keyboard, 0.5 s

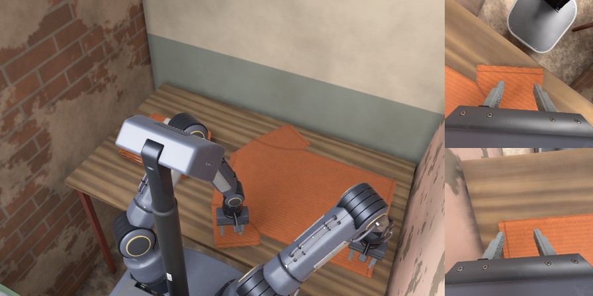R 470 1274 718, 0 100 0, -89 0 45, 57. L 31 1276 836, 0 100 0, -100 0 -6, 57. Base. Camera 1340, 0 71 70, 100 0 0

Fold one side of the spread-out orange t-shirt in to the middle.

R> d5 f27 s2 x3 L> d3 f24 s6 q2 x3
